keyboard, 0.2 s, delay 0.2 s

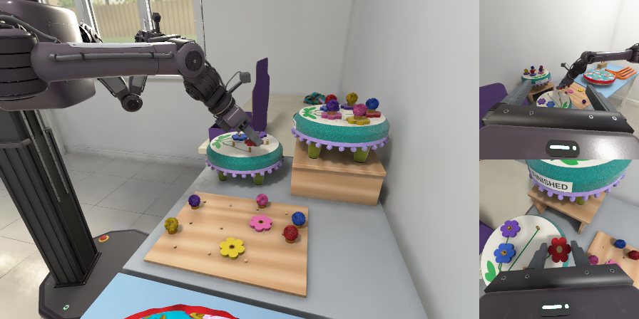R 35 247 642, 61 76 23, 35 1 -94, 47. L -215 12 934, 64 7 -76, -77 12 -63, 110. Base. Camera 414, -1 44 90, 100 2 0

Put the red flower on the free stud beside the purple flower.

R> d15 f6 w27 e2 x2 L> w1
